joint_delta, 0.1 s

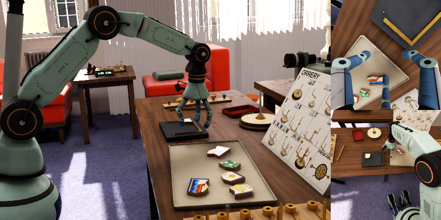R joints -5 29 77 1 66 5, 545 60 848, -6 3 -100, 100 -1 -6, 80, tips 0 -48 147, 42 24 147, -42 24 147. Torso joints 119. Base. Camera 81 -1173 1243, 27 93 -25, 95 -29 -6

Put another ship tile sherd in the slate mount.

R560485527496493402501t500500500i500500500m500500500
